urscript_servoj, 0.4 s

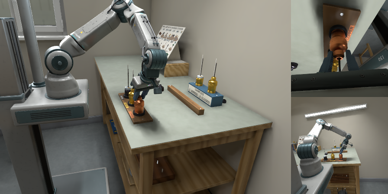R joints -12 52 -66 114 53 87 -10, 399 -160 97, -15 48 -86, -95 -31 0, 30. Torso joints 550. Base. Camera 215 -931 432, 25 89 -39, 97 -26 2
servoj([-0.2135, 0.9068, -1.1539, 1.9875, 0.9253, 1.5224, -0.1762])
rq_move(185)
set_torso([0.550])
set_base([0.000, 0.000, 0.0000])

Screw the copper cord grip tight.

servoj([-0.3507, 0.8840, -1.0603, 1.8913, 0.5457, 1.3489, -0.7298])
set_torso([0.552])
